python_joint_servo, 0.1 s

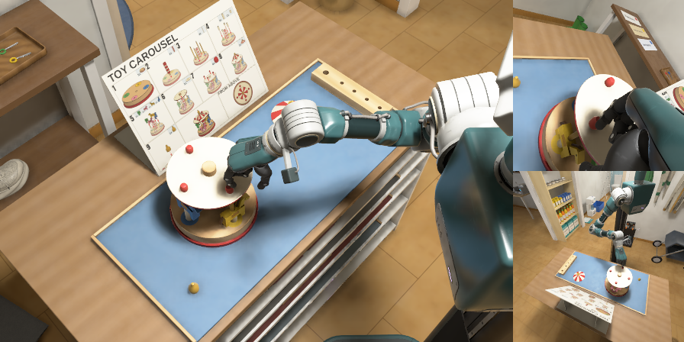R joints -17 33 9 132 24 -78 19, 397 -276 206, 0 0 -100, 100 -8 0, 28, tips 15 17 124, 15 76 126, 6 43 74, -10 40 66, -21 39 60. Torso joints 890. Base. Camera 392 365 1193, -1 -56 -83, -100 2 1
arm.servo_j([-0.290, 0.570, 0.164, 2.297, 0.427, -1.357, 0.333])
arm.gripper.move(0.028)
arm.move_thumb(0.015, 0.017, 0.124)
arm.move_index(0.015, 0.076, 0.126)
arm.move_middle(0.006, 0.043, 0.074)
arm.move_ring(-0.010, 0.040, 0.066)
arm.move_little(-0.021, 0.039, 0.060)
torso.move(0.890)
base.move(0.000, 0.000, 0.000)

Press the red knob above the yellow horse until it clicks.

arm.servo_j([-0.269, 0.584, 0.174, 2.318, 0.447, -1.397, 0.343])
arm.move_thumb(0.015, 0.018, 0.124)
arm.move_index(0.015, 0.078, 0.126)
arm.move_little(-0.021, 0.039, 0.059)
